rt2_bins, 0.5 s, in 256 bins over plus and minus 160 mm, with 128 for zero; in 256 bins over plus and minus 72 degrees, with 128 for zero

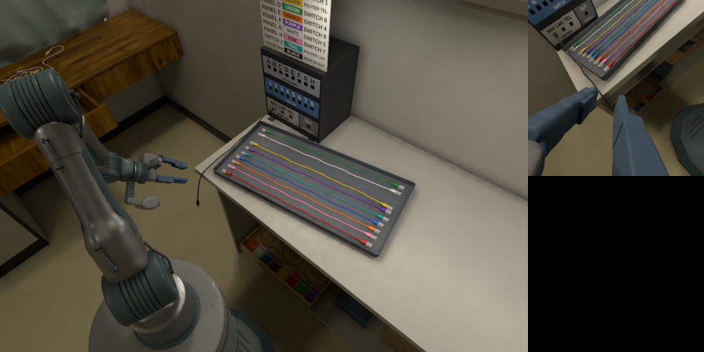R 326 332 822, 71 -27 -65, -66 -57 -49, 30. Base. Camera 61 -424 1681, 40 50 -77, 70 -71 -9

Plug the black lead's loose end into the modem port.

0 123 130 67 93 138 174 170 128 128 128
